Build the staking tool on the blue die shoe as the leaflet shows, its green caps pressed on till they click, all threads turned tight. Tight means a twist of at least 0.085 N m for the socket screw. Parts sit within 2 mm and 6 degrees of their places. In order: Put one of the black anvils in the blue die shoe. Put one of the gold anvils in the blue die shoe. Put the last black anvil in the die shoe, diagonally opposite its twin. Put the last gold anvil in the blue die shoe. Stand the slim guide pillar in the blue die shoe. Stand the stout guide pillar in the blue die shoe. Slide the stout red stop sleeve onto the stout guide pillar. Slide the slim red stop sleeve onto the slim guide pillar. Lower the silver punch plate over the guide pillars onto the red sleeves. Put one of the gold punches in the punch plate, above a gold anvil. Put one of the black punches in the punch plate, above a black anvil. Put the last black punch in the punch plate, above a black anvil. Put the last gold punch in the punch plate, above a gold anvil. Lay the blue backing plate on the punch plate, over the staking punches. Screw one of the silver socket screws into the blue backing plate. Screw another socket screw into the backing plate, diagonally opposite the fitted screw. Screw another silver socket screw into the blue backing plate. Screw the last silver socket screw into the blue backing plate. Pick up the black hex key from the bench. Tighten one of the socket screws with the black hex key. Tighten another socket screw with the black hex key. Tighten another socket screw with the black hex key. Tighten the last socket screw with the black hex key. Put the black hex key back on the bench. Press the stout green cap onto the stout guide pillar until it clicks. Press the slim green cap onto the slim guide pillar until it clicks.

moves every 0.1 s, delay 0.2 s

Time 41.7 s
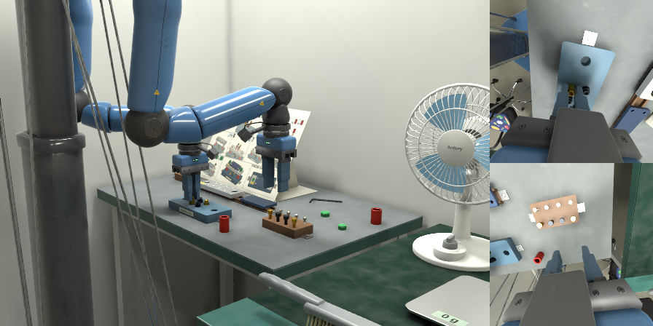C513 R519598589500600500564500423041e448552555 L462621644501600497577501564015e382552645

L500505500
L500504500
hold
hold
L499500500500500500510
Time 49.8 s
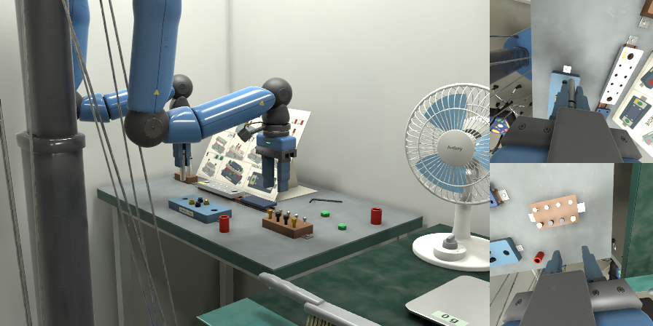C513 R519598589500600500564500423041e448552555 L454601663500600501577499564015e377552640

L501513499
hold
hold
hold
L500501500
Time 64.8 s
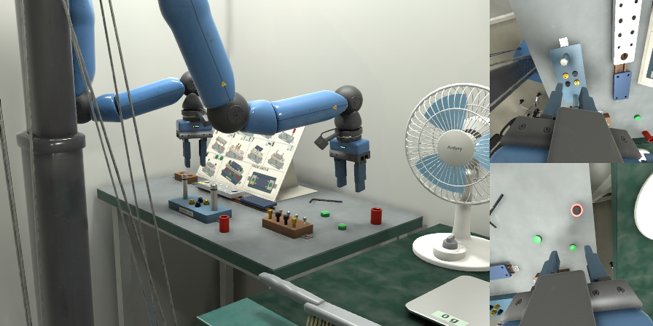C513 R572604612509599508564500423050e493547576 L462597651500600500597500524034e384553644

R525520510502500498500 L463501547501529501500
R508522504 L463501548501529500500
R499514500 L463501548501529500500
R498504499 L463501547501529501500
L463501547501529501500
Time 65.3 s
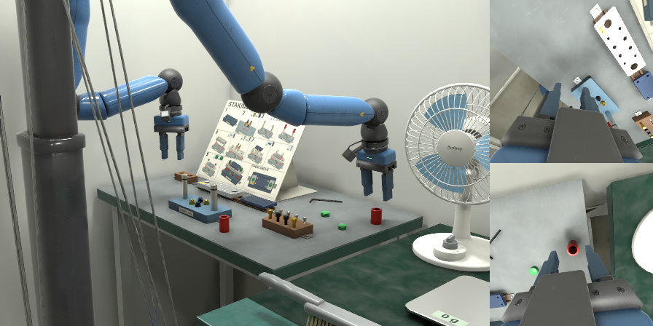C513 R589613620513599511564500423053e510537583 L443597677500600499595499470040e377551634

L466501545501527501500
L473501536501521501500
L481501525501515501500
R500500500 L490500513501508500500
L496500504
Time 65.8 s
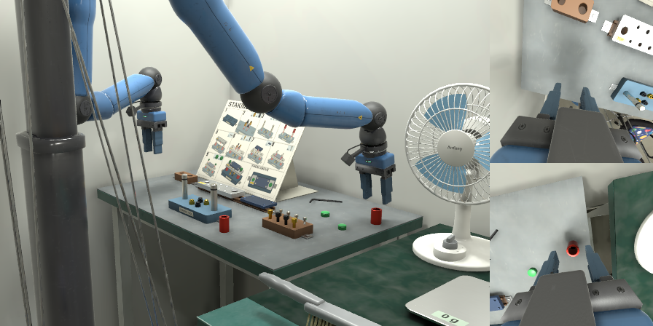C513 R589614620513598511564500423053e510537582 L425598701500600499570499428040e386552632

hold
L500500500501500501500
hold
hold
R500506499
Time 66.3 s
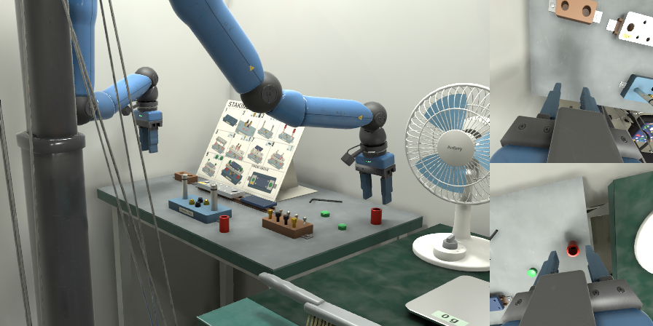C513 R589614619513598511564500423053e510537582 L422598704500600500565500424040e387552633

R500513499
R500517499
R500518499
R500517499
R500514499
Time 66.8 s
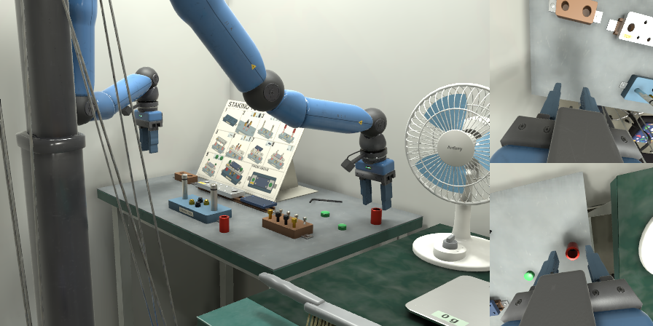C513 R589619619513599511564500423053e511536583 L422598704500600500565500424040e387552633

R500507500
R500502500
hold
R500499500499500500460
R500499500499500500460
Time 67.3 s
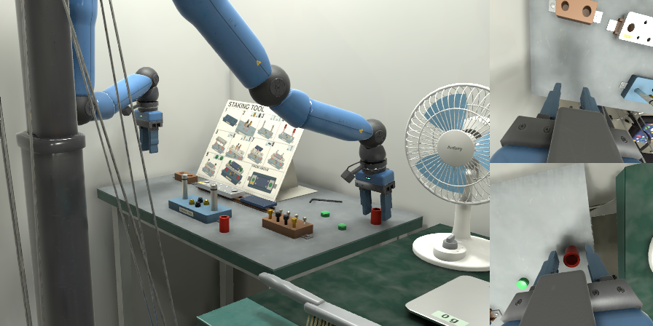C513 R589625619513598511564500423053e514533584 L422598704500600500565500424040e387552633

R499500500500500500460
R499500500500500500460
R500500500500500500471
hold
hold
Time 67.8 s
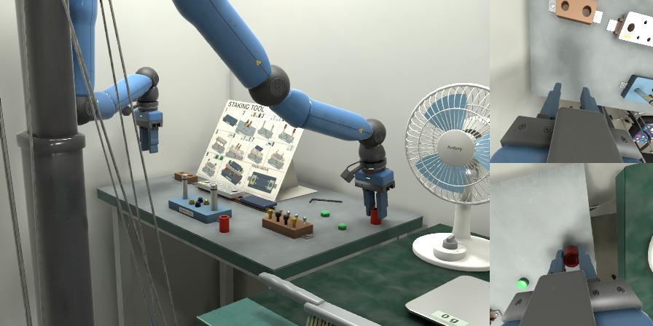C513 R589625619513599511564500423028e514533584 L422598704500600500565500424040e387552633

hold
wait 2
R499490500
R494479500
R481476502
R467477503
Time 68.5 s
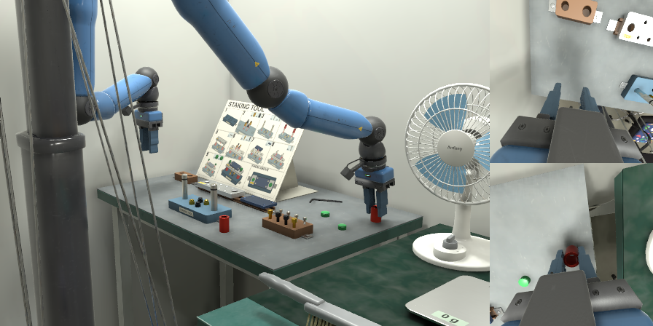C513 R589623619513599511564500423028e513534584 L422598704500600500565500424040e387552633

R456480504
R451484505
R448487505
R448488505
R449488506
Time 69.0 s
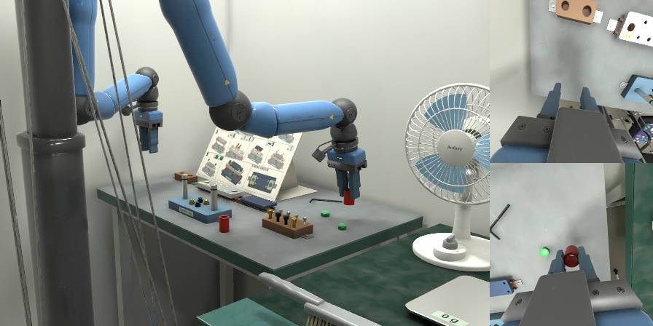C513 R568611621514598511564499423028e492547578 L422598704500600500565500424040e387552633

R449488506
R448488505
R448488505
R448487505
R448487505
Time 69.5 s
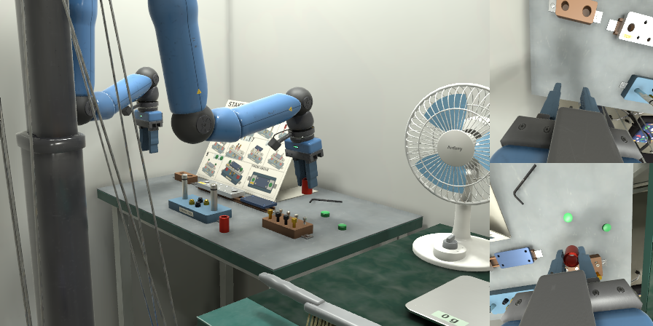C513 R540604624514598510564499423028e471552569 L422598704500600500565500424040e387552633

R449488505
R449488506
R448487505
R448487505
R448488505
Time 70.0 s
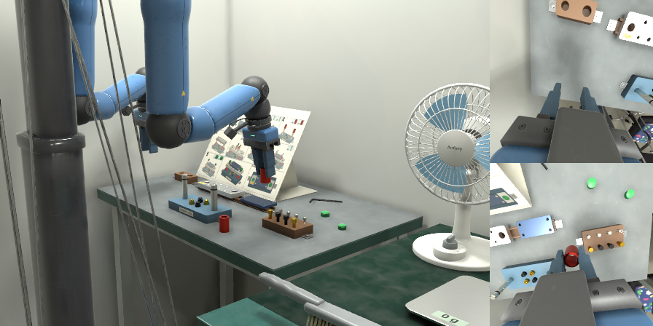C513 R511597627514598510564499423028e459553557 L422598704500600500565500424040e387552633

R448488505
R451493506
R455501505
R471511503
R488519501
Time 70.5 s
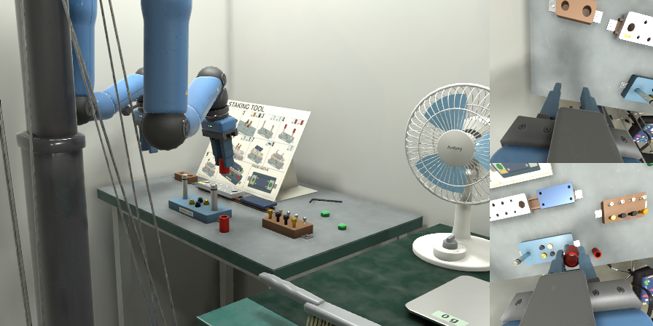C513 R484592630514598510564499423028e459552548 L422598704500600500565500424040e387552633

R498515500
R500506500
hold
hold
hold
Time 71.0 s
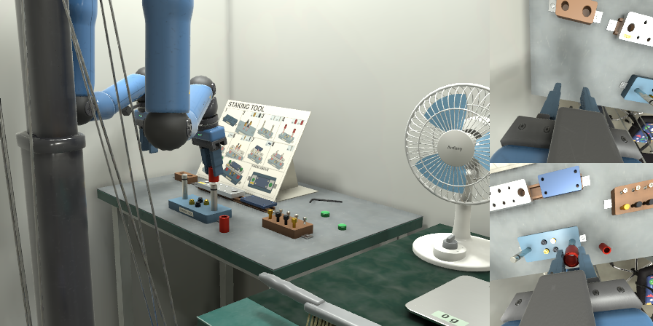C513 R479598630513599511564500423028e460551546 L422598704500600500565500424040e387552633

R500501500
R500503500
R500504500
R500504500
R500504500
R500504500
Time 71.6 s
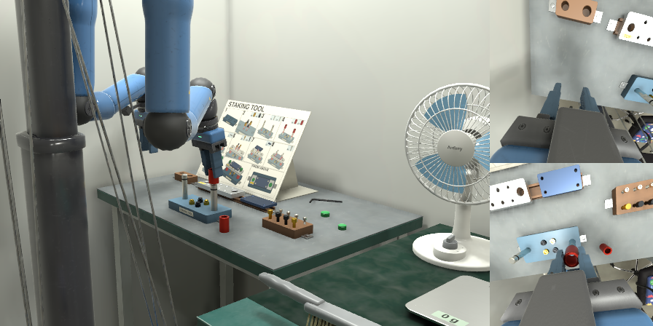C513 R479599630513599511564500423028e460551546 L422598704500600500565500424040e387552633

R500504500
R500504500
R500503500
hold
hold
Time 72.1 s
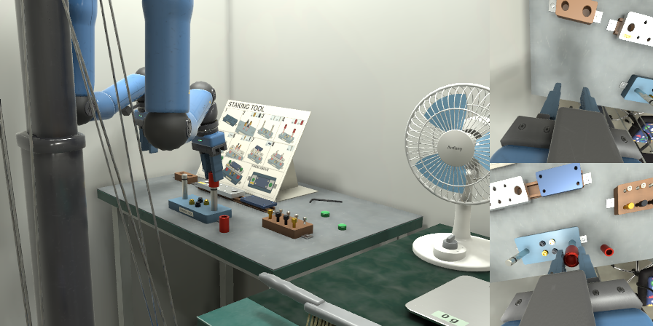C513 R479602630513599511564500423028e460551545 L422598704500600500565500424040e387552633

R500506500
R500513500
R500517500
R500518500
R500518500
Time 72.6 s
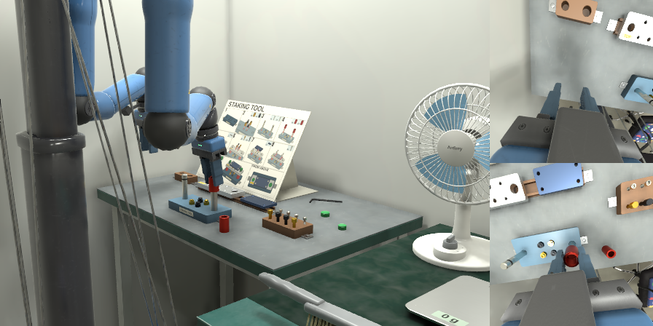C513 R479605630513599510564500423028e460551545 L422598704500600500565500424040e387552633

R500518500
R500517500
R500515500
R500511500
R500507500
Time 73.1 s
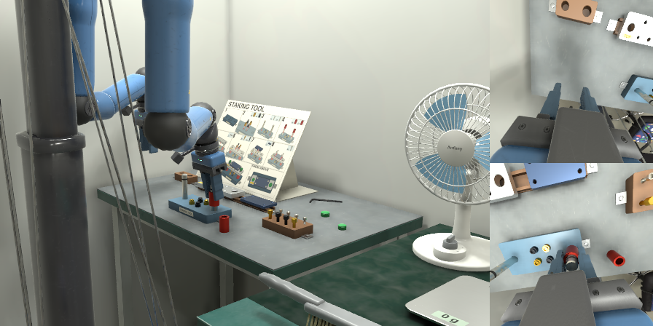C513 R479616630513599510564500423028e460551545 L422598704500600500565500424040e387552633

hold
hold
R500500500
hold
R500500500500500500510
R500500500500500500508
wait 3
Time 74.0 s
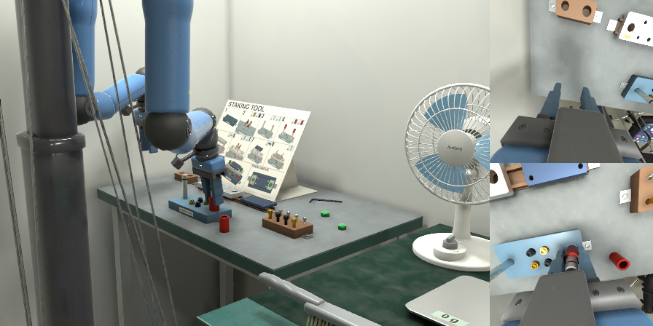C513 R479619630513599511564500423028e460551545 L422598704500600500565500424040e387552633

hold
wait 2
R500491500
R500481500
R499476500
R500475500
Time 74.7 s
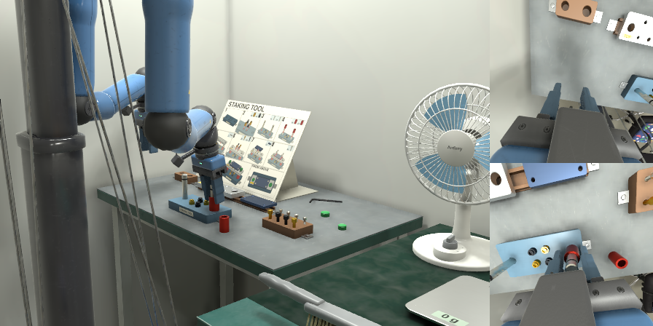C513 R479616630513599511564500423036e460551545 L422598704500600500565500424040e387552633

R500474500
R501474498500500500505
R504478488499500501500
R507485475497500504514
R510499462495500506500
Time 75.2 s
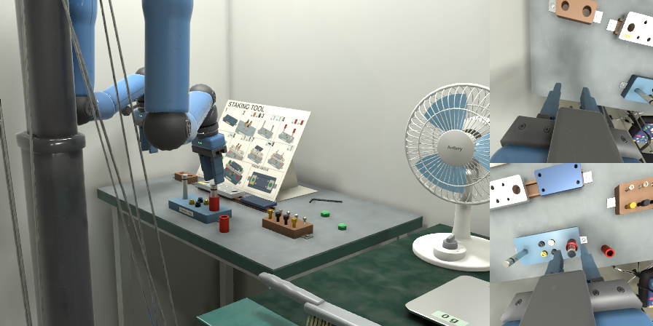C513 R479603630513599511564500423036e460551545 L422598704500600500565500424040e387552633

R513513455494500506500
R513522455495499506500
R511526461495500505500
R506527478497500503500
R502524493
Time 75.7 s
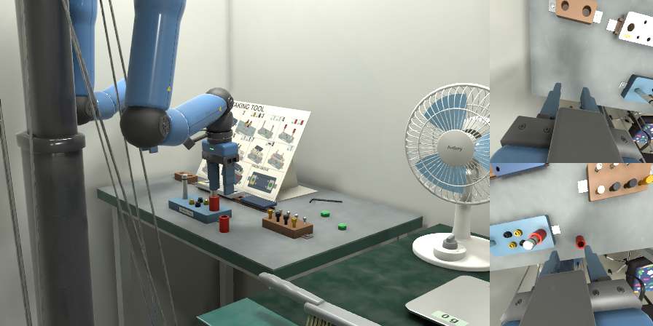C513 R485605610503600503565501424050e450548535 L422598704500600500565500424040e387552633

R501514499
hold
R500500501
hold
hold
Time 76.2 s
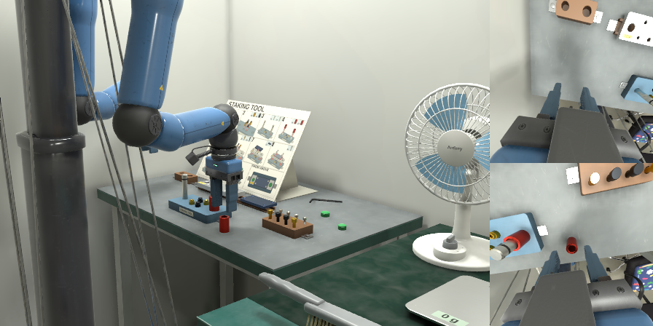C513 R486615604500600501565501424050e446547535 L422598704500600500565500424040e387552633

hold
R500507499499500500500
R500513499499501500500
R500517499
R500518499
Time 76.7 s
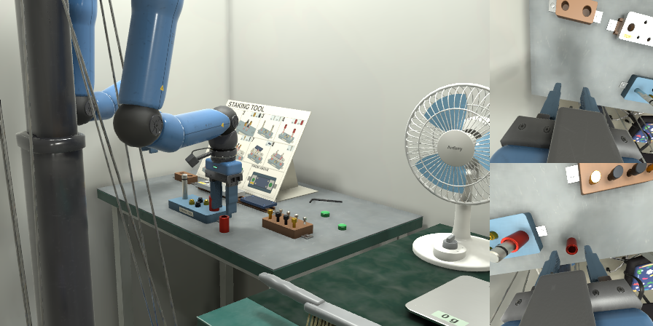C513 R486617604500600500564500424050e447548535 L422598704500600500565500424040e387552633

R500517499
R500514500
R500508500
hold
hold
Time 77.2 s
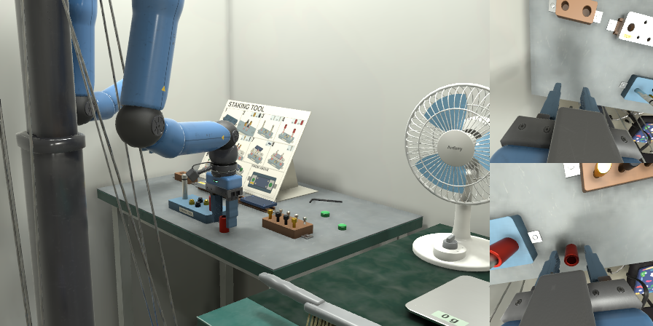C513 R486626604500600500564500423050e447548537 L422598704500600500565500424040e387552633

R500499500500500500460
R500500500500500500460
R500500500500500500460
hold
R500499500500500500460
R500500500500500500470
R500500500
hold
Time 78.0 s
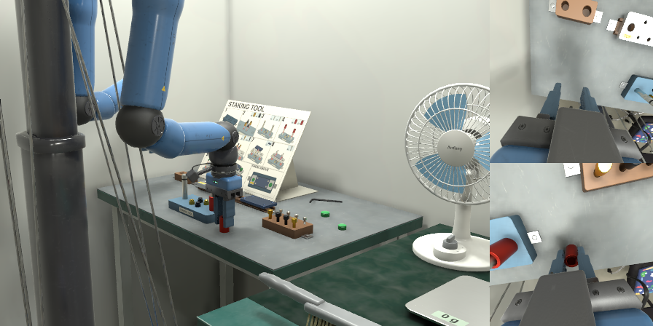C513 R486626604500600500564500423025e447548537 L422598704500600500565500424040e387552633

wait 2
R498489501
R494477504
R483471512
R472470521
R465473527
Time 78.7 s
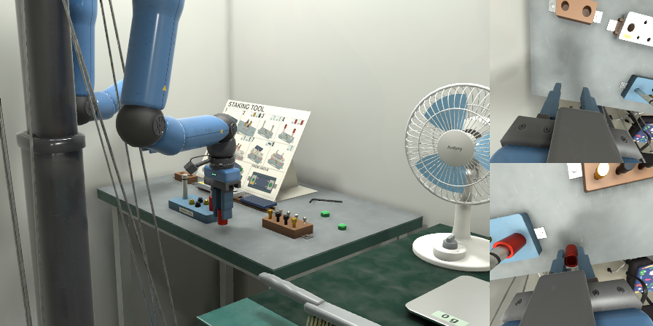C513 R484619605500600500564500423025e448548535 L422598704500600500565500424040e387552633

R462476531
R464477535
R468478539
R474478544
R480478547
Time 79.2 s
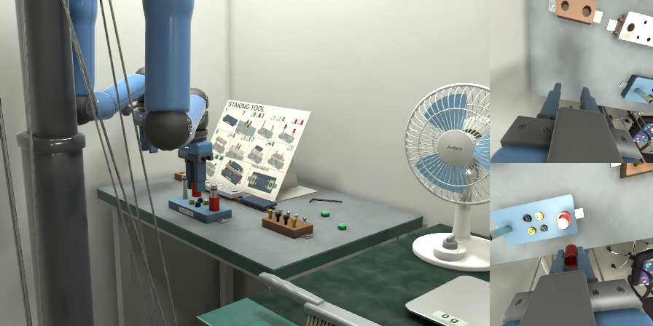C513 R466605622501600500564499423025e460550540 L422598704500600500565500424040e387552633

R486479549
R489481550
R491486548
R493493543
R496507526
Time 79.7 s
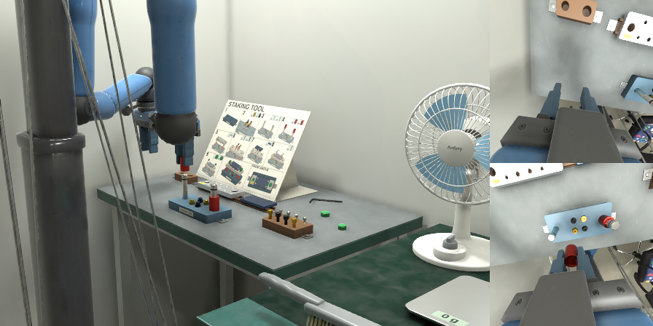C513 R457594648500600499564499423025e462553568 L422598704500600500565500424040e387552633

R498518509
R499515500
R500505498
hold
hold
